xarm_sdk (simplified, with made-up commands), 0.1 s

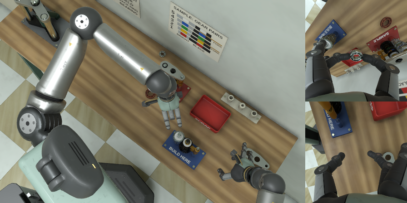R 523 -257 96, 0 47 -88, 100 0 0, 58, tips 0 -38 145, 23 102 129, 0 37 147, -23 102 129. L 485 55 186, 11 -5 -99, 50 87 1, 26, tips 0 23 128, 23 -79 145, 0 -20 130, -23 -79 145. Base. Camera 154 -229 1448, 22 26 -94, 76 -65 0
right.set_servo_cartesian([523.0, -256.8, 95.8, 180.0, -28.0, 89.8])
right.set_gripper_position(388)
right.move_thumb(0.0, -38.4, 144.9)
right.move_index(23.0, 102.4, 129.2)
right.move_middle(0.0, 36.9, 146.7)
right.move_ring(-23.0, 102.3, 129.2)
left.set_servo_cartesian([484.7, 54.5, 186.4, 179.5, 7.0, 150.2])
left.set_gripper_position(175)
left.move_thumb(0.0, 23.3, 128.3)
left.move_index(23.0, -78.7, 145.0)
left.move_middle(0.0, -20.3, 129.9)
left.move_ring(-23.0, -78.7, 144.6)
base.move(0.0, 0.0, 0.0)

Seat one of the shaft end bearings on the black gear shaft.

right.set_servo_cartesian([523.0, -257.3, 96.0, 179.9, -27.9, 89.8])
right.set_gripper_position(395)
right.move_thumb(0.0, -39.2, 144.9)
right.move_index(23.0, 102.4, 129.4)
right.move_middle(0.0, 36.4, 146.7)
right.move_ring(-23.0, 101.9, 130.0)
left.set_servo_cartesian([473.9, 1.8, 199.3, 180.0, 7.1, 147.6])
left.set_gripper_position(76)
left.move_thumb(0.0, 14.2, 124.6)
left.move_index(23.0, -78.3, 145.1)
left.move_middle(0.0, -5.8, 123.1)
left.move_ring(-23.0, -79.2, 144.3)
base.move(0.1, 0.0, 0.0)
